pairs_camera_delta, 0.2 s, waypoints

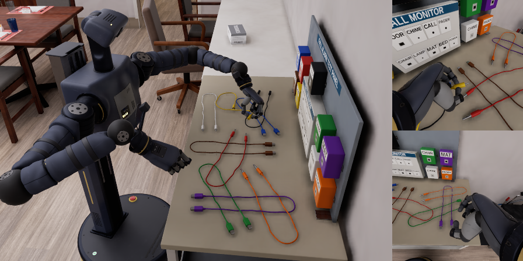R -60 100 1118, 24 44 86, 91 21 -36, 14, tips 18 26 107, 18 67 108, 6 43 75, -10 40 67, -21 39 59. L 236 -51 1552, -23 96 15, -91 -27 33, 1, tips 18 -34 106, 18 -56 108, 6 -45 63, -10 -42 56, -22 -42 51. Base. Camera 941, -4 -82 -57

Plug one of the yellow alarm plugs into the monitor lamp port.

R: position x=+0 y=+0 z=+0 grip=+1 thumb thumb_x=+0 thumb_y=+0 thumb_z=+0 index index_x=+0 index_y=+0 index_z=+0 middle middle_x=+0 middle_y=+0 middle_z=+0 ring ring_x=+0 ring_y=+0 ring_z=+0 little little_x=+0 little_y=+0 little_z=+0 | L: position x=+20 y=-8 z=+5 rotation rx=+0.9 ry=-12.8 rz=-5.7 grip=-1 thumb thumb_x=+0 thumb_y=-6 thumb_z=-3 index index_x=+2 index_y=+8 index_z=-4 middle middle_x=+0 middle_y=+0 middle_z=+0 ring ring_x=+0 ring_y=-1 ring_z=+0 little little_x=+0 little_y=+0 little_z=+0 | base forward=+0 left=+0 turn_left=+0.0
